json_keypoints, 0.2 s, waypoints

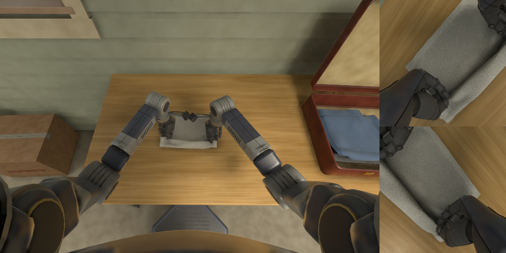R 447 -90 831, -52 -9 -85, 84 15 -52, 0, tips 16 44 122, 21 59 126, 4 56 124, -12 52 122, -27 54 109. L 460 107 834, -50 12 -86, -83 20 52, 0, tips 16 -46 122, 22 -58 125, 4 -56 124, -12 -52 122, -27 -54 109. Base. Head 1 60. Camera 100 1 1561, 50 1 -87, 2 -100 0
{"right": {"points": [508.7, -79.3, 933.4, 438.3, -91.3, 836.4, 455.0, -88.4, 825.9], "thumb": [16.3, 43.9, 122.4], "index": [20.5, 58.6, 125.6], "middle": [3.8, 56.0, 124.5], "ring": [-12.3, 51.6, 121.6], "little": [-27.4, 53.6, 109.0]}, "left": {"points": [519.8, 92.1, 937.2, 451.3, 109.1, 839.6, 468.0, 105.1, 829.3], "thumb": [15.9, -45.6, 121.8], "index": [21.6, -58.1, 125.2], "middle": [3.7, -55.7, 124.5], "ring": [-12.2, -51.8, 121.7], "little": [-27.3, -53.9, 109.5]}, "base": [0.0, 0.0, 0.000], "head": [0.018, 1.048]}

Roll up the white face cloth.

{"right": {"points": [522.9, -79.2, 929.6, 449.0, -92.1, 835.4, 465.5, -89.3, 824.3], "thumb": [18.6, 66.7, 111.0], "index": [19.8, 42.4, 119.4], "middle": [4.2, 49.4, 121.9], "ring": [-12.3, 52.0, 121.6], "little": [-27.0, 54.3, 109.0]}, "left": {"points": [533.3, 90.6, 935.0, 462.2, 108.3, 839.4, 478.6, 104.4, 828.6], "thumb": [18.5, -66.2, 111.0], "index": [20.1, -42.5, 118.9], "middle": [4.9, -49.5, 121.2], "little": [-27.4, -53.8, 109.5]}, "head": [0.020, 1.046]}
